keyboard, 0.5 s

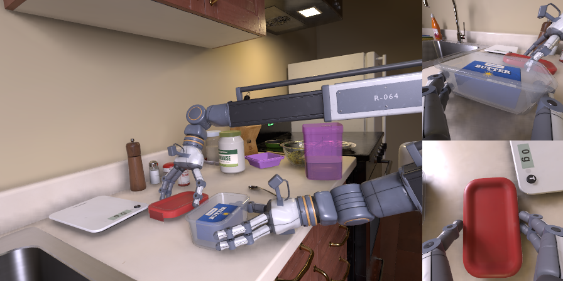R -108 251 698, -29 87 -41, -80 2 60, 96, tips 0 -60 145, 12 53 146, -12 53 146. L 15 251 537, -96 16 22, 22 0 98, 126, tips 0 79 142, 12 -80 143, -12 -77 144. Camera 1189, -1 14 99, 100 8 0

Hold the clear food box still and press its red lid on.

R> d2 r30 s3 x17 thumb 0 11 1 index 0 -7 1 middle 0 -7 1 L> x1 thumb 0 -1 2 index 0 2 1 middle 0 1 1
